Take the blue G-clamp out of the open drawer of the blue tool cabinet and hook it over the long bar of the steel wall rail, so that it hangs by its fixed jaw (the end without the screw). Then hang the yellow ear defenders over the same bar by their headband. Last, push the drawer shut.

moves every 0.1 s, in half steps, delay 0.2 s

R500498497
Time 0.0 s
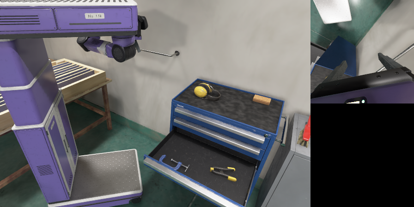C532 R461620645533593513472497596110e368599615

hold
R500500494496500499500
R502504489490500499500
R504508484486500498500
R505512480479500497500
R507514474474500495500
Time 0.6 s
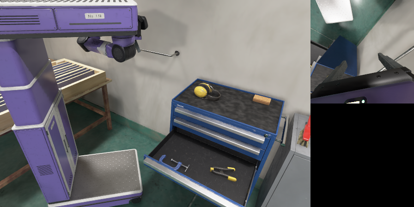C532 R461621644534594510471500596110e368600615

R509514470470502494500
R508514464466502496500
R510512463463502496500
R512512463463504496500
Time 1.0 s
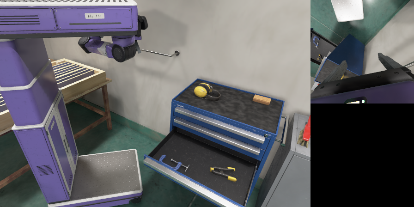C532 R462624639537592492472520594110e369604617

R514508464463504496500
R515506463464504497497
R517506461464506497500
R521504459464506497500
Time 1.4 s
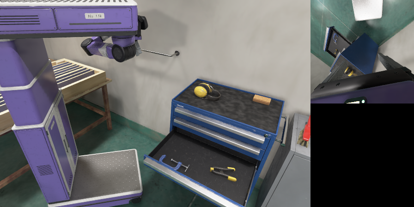C532 R465627631539585465475546585110e372609620

R524502459463508499500
R526502456465510500500
R531502455465510503500
R533500452466510504500
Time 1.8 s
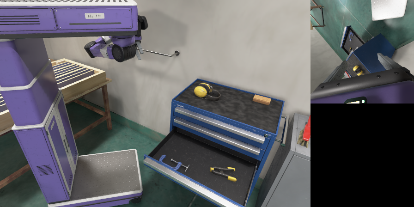C532 R469628623538572442480568570107e377615623

R537500447466512507500
R543500441466512507500
R550498437468514509500
R555496428468514511500
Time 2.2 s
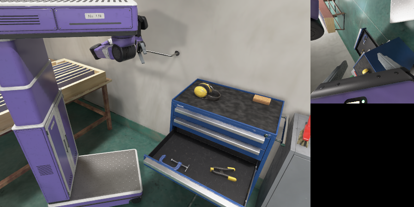C532 R477629613530554422482584551107e385620630

R557496420469514513500e562518535
R558494415472514513500e567518534
R560490411475512515500
R558490407478510515500
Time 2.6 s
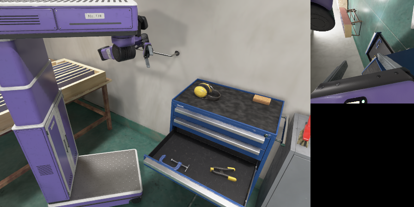C532 R488629598517535408479593532107e397626637

R555488407479508514500
R554488406481508515497
R552488404484504515500
R551488403485502513500
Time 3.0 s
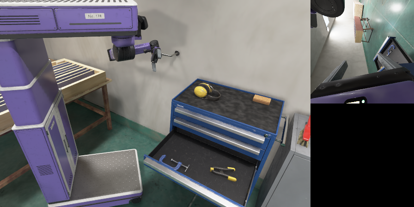C532 R501627578505520402471594517107e414630644

R549490404485500513500
R549490402484498515500
R548492400485496516500
R547496402488494516500
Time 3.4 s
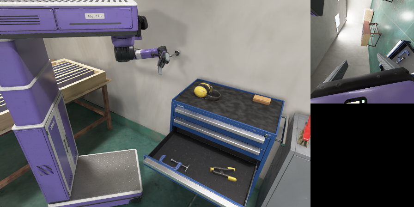C532 R512625557499508400460591507104e432635646

R547500402488490516497
R547502402487488515497
R545508400487488515500
R542514400488488516500
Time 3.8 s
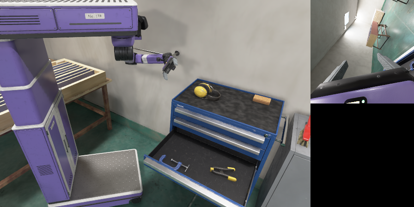C532 R523624535502497400448586496104e448640645

R538520402489484517500
R535526402489482517500
R528532404491482519500
R523538404490482520500
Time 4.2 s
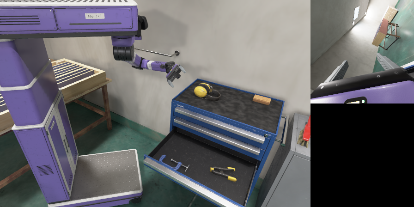C532 R532628514511488401439577484101e463648639

R516544406491480522500
R510550409493478523500
R502556415495478526500
R498562422497478530500
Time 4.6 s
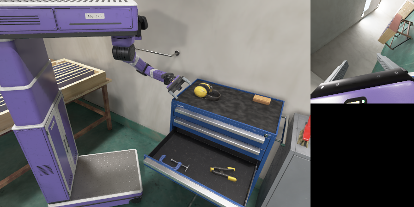C532 R537636492525483405430565470101e475656629

R496566434500476530500e530534446
R493568445503476530500e523532448
R491568457506478529500e518528451
R491570465508478529497e513526453
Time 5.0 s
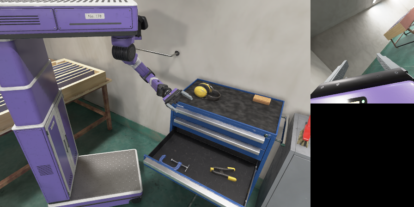C532 R537650475544487411424548456101e482665617

R490572472510480531500e509526454
R488574481511480532500e504526457
R490574488513480531500
R488574492514482529500
